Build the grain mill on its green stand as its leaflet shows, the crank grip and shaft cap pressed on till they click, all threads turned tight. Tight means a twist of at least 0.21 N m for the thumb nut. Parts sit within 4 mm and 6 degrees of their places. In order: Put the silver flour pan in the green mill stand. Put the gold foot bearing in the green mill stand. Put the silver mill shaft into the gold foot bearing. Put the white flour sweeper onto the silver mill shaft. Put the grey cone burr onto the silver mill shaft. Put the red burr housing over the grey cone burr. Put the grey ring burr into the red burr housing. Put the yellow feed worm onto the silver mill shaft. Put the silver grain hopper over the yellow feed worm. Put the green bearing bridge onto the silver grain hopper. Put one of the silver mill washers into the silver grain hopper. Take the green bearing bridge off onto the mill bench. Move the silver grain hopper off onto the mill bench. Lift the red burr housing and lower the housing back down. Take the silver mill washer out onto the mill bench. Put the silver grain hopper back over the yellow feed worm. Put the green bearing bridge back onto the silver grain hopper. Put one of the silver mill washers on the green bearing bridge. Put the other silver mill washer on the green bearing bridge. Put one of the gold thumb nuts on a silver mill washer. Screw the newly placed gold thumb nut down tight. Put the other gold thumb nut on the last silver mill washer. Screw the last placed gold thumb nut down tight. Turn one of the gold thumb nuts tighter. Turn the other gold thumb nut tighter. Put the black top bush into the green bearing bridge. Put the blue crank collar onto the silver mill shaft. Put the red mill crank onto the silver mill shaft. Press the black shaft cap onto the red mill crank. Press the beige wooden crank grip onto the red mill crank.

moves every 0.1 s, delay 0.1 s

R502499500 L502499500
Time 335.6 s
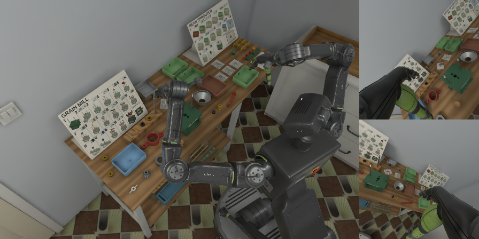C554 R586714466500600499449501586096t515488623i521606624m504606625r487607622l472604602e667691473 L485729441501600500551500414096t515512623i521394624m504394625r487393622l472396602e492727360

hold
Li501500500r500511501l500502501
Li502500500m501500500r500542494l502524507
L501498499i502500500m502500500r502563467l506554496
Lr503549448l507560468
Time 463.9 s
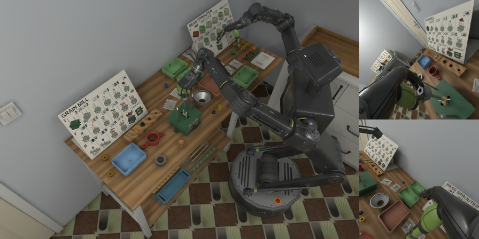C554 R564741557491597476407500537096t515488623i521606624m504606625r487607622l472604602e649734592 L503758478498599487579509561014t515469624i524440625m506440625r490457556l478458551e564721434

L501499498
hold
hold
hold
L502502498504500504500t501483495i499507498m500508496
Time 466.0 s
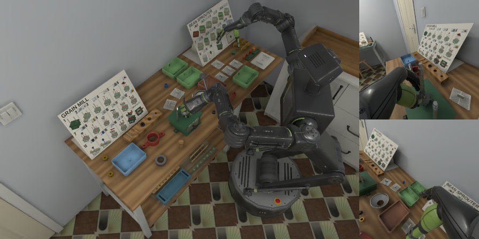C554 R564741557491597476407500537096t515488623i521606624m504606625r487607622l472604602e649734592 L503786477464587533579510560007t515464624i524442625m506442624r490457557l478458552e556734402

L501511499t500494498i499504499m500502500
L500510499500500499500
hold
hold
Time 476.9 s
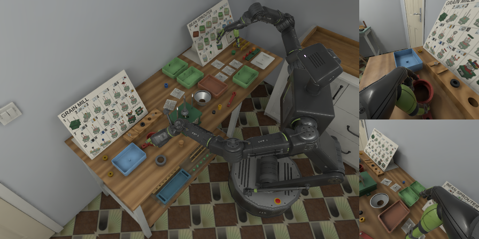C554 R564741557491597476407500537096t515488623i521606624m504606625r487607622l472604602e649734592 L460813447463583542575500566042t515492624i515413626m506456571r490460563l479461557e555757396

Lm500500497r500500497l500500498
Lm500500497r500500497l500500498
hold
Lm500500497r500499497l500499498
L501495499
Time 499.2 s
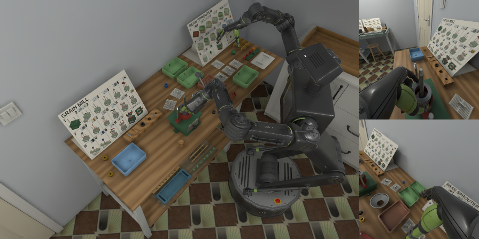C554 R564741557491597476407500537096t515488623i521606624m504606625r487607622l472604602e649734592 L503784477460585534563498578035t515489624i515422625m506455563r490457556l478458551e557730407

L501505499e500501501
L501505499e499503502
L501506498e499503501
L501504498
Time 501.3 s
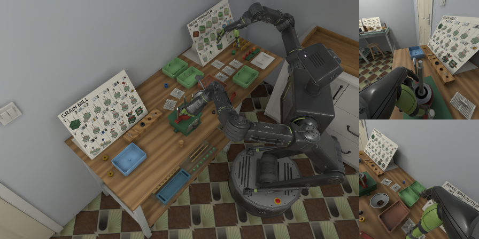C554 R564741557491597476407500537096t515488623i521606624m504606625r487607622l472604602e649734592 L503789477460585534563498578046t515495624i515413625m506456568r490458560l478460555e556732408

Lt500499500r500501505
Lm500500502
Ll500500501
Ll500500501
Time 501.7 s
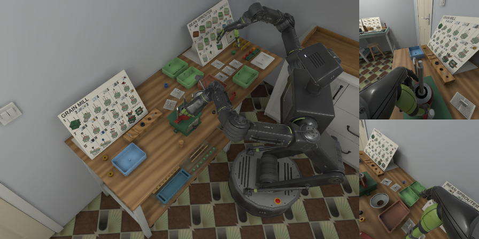C554 R564741557491597476407500537096t515488623i521606624m504606625r487607622l472604602e649734592 L503789477460585534563498578044t515493624i515413625m506456574r490460566l479462558e556732408

L502498498
L505497495l500499501
L509495491
L514493488
L519491483
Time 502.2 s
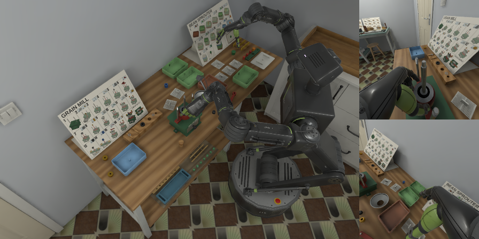C554 R564741557491597476407500537096t515488623i521606624m504606625r487607622l472604602e649734592 L505788476460585534563498577044t515493624i515413625m506456574r490460566l478461559e556731406

L523489480e505488479
L523489480
L520491482
L514494487
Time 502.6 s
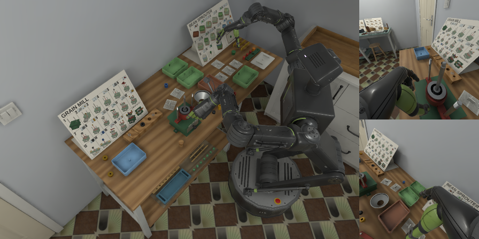C554 R564741557491597476407500537096t515488623i521606624m504606625r487607622l472604602e649734592 L514784468460585535563498577044t515493624i515413625m506456574r490460566l478461559e558727397

hold
hold
hold
hold
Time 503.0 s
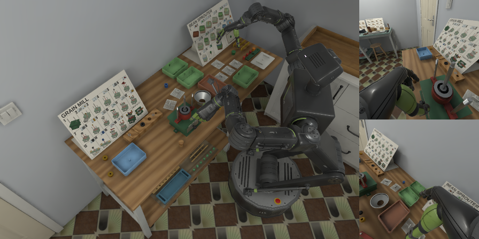C554 R564741557491597476407500537096t515488623i521606624m504606625r487607622l472604602e649734592 L518783465460585535563498578044t515493624i515413625m506456574r490460566l478461559e559726394

hold
Lt500502500i501497500m500500504
Lt500508501i503491501m499495523
Lt500514500i506488501m499472544
Lt500515498i506490499m500448543
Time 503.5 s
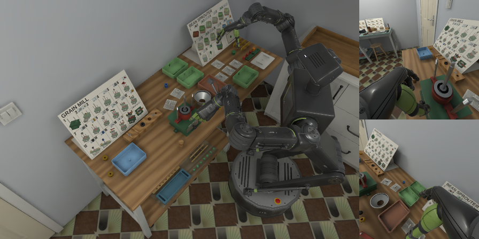C554 R564741557491597476407500537096t515488623i521606624m504606625r487607622l472604602e649734592 L517783465460585534563498578046t515494625i516411626m506457577r490460566l478461559e559726394

Lt500510498i505491498m501446525
Lm502467505
Lm501485500
hold
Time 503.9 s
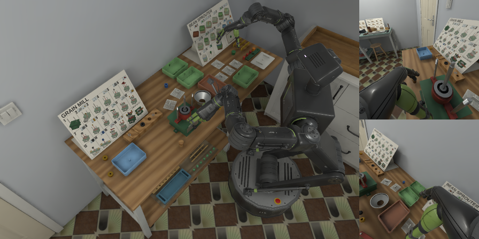C554 R564741557491597476407500537096t515488623i521606624m504606625r487607622l472604602e649734592 L517783465460585534563498578096t515511623i523396625m506403626r490460566l478461559e559726394

L501499498500501500500t500495501i500505501m500508500
L502499495498504499500t500489501i500512501m500512500
L503499492496507499500t500485501i500513501m500512500
L503499489495511499500t500487500i501511500m500512500
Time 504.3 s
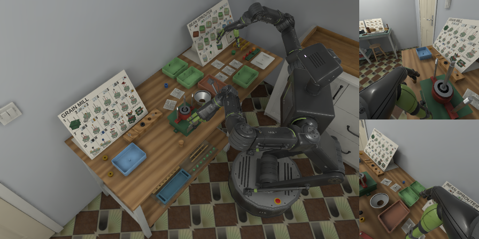C554 R564741557491597476407500537096t515488623i521606624m504606625r487607622l472604602e649734592 L518783464462586534565499576089t515506624i523401626m506403625r490460566l478461559e559726393

L504499488494514498500t500488500i501511500m500512500
L504498486492515497500t500487500i500510500m500512500
L504499486492515497500t500488500i500511500m500512500e508494481
L505499486492515497500t500490500i500511500m500505500
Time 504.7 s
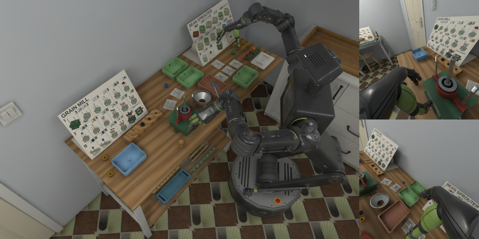C554 R564741557491597476407500537096t515488623i521606624m504606625r487607622l472604602e649734592 L519783459471590532578503562057t515489625i524416626m506418625r490460566l478461559e562725385

L505499487492515498500t500498500i500505500m500505500
L504500486492515498500t500498500i500504500m500503500
L504499486492515497500t500497499i500503499m500503499
L505499487492516497500t501484497i499510498m500508498r500500498l501500498
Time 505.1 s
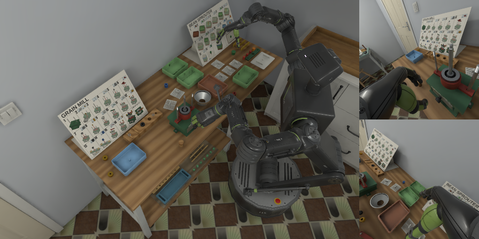C554 R564741557491597476407500537096t515488623i521606624m504606625r487607622l472604602e649734592 L521783454480594527589506544041t515482625i524425626m506425625r490460566l478461559e565724377

L505499487493515498500t500496499i500503499m500503499r500500499l501500500
L504499487493515497500t500503501i500497501m500498501r500500501l500500501
L504499487492515497500e510496486
L504499487492515498500r500500501e509498488
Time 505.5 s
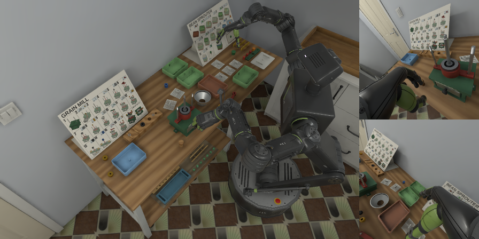C554 R564741557491597476407500537096t515488623i521606624m504606625r487607622l472604602e649734592 L524783448491598519598506518030t515475623i524430625m506430624r490460565l479461559e569724369

L505499487492515498500e509500487
L506500487492515497500
L505500488492514497500
L504499490494512498500
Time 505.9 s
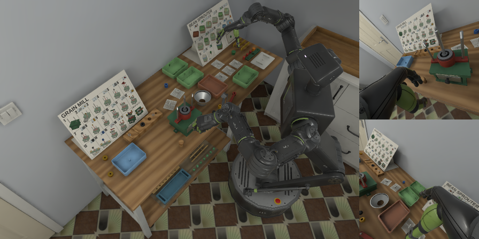C554 R564741557491597476407500537096t515488623i521606624m504606625r487607622l472604602e649734592 L526783442497600508600503495037t515479624i524427626m506427625r490460566l478461560e573724363

L503499492495510499500
L503499495497506499500
hold
L501499499
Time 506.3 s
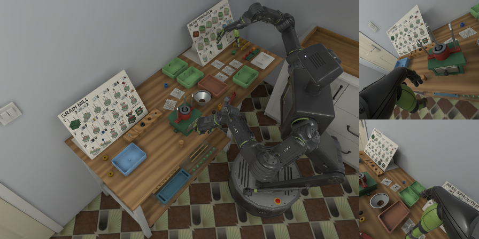C554 R564741556491597476407500537096t515488623i521606624m504606625r487607622l472604602e649734592 L527784439500600500598500480037t515479624i524427626m506427625r490460566l478461560e575724360

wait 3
B499500497
B496499487
B492497472
L502498500 B488495458
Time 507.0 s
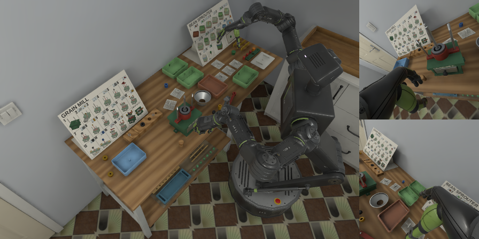C554 R564742557491597476407500538096t515488623i521606624m504606625r487607622l472604602e652734592 L527784439501600500598500480037t515479624i524427626m506427625r490460566l478461560e574724362

B485494446
B482494437
B480494430
B480494428
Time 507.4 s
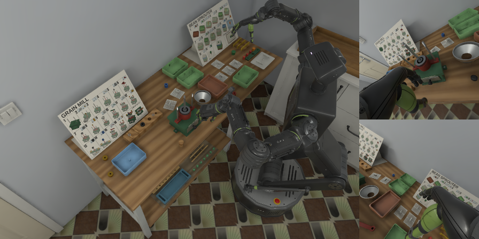C554 R589741571487597478415500552096t515488623i521606624m504606625r487607622l472604602e679734592 L532783462500600500593500464037t515479624i524427626m506427625r490460566l478461560e567724376

B480494429
B481494432
B483494440
B486495449
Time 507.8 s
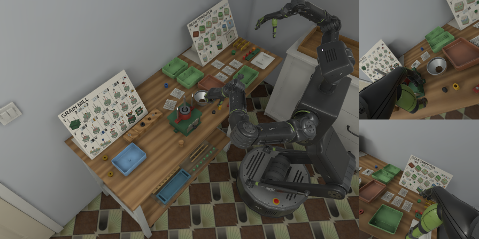C554 R624741583482597481428500569096t515488623i521606624m504606625r487607622l472604602e716734584 L545783488500600500583500445037t515479624i524427626m506427625r490460566l478461560e560724397

B489496460
B493497474
B496499489
hold
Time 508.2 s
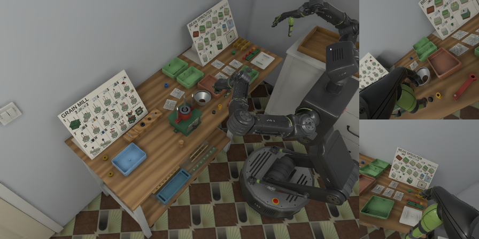C554 R645741587480597484437500578096t515488623i521606624m504606625r487607622l472604602e737734576 L555783502500600500576500435037t515479624i524427626m506427625r490460566l478461560e558724410

hold
hold
hold
hold
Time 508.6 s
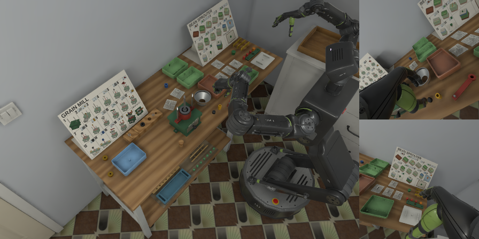C554 R645741586480597484437500578096t515488623i521606624m504606625r487607622l472604602e737734575 L555784502501600500576500435037t515479624i524427626m506427625r490460566l478461560e558724410

hold
hold
hold
L501510500
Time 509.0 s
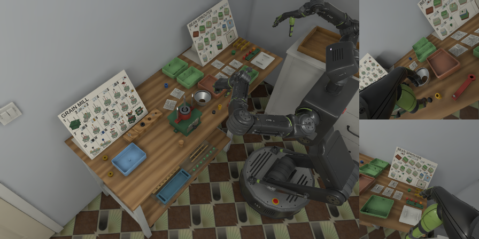C554 R645741587480597484437500578096t515488623i521606624m504606625r487607622l472604602e737734576 L555784502501600500576500435037t515479624i524427626m506427625r490460566l478461560e559724410

L501522501
L502531501
L502535501
L501532501e496511509
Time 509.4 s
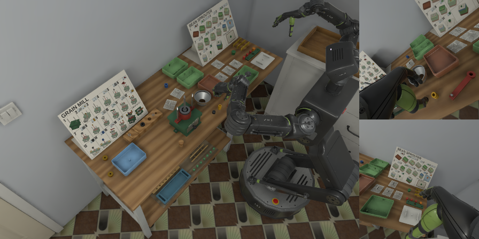C554 R645741587480597484437500578096t515488623i521606624m504606625r487607622l472604602e737734576 L556794503501600500576499435037t515479624i524427626m506427625r490460566l478461560e557728412

L501525501
L501514500
L501504500500501500500
L500499499
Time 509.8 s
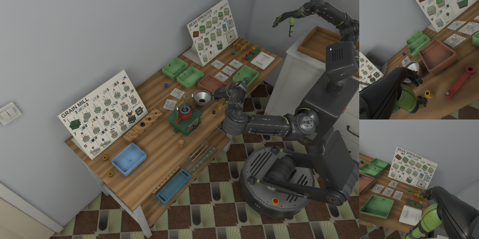C554 R645741587480597484437500578096t515488623i521606624m504606625r487607622l472604602e737734576 L556803504501600500576500434037t515479624i524427626m506427625r490460566l478461560e556732415

hold
L500500499
L500506499
L500512499500501500500
L500515499
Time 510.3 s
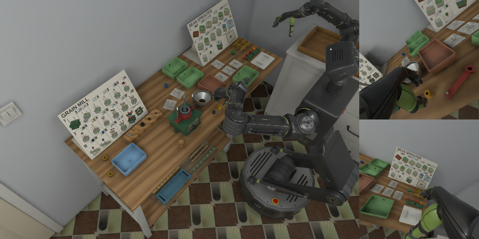C554 R645741587480597484437500578096t515488623i521606624m504606625r487607622l472604602e737734576 L556805504501600500575499434037t515479624i524427626m506427625r490460566l478461560e555733416

L501516499500501500500
L501514499
L501511499
L500508499
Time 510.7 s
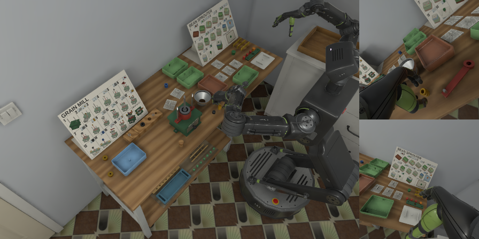C554 R645741587480597484437500578096t515488623i521606624m504606625r487607622l472604602e737734576 L556812504501600499574499433037t515479624i524427626m506427625r490460566l478461560e555737417

L500507499
hold
hold
hold
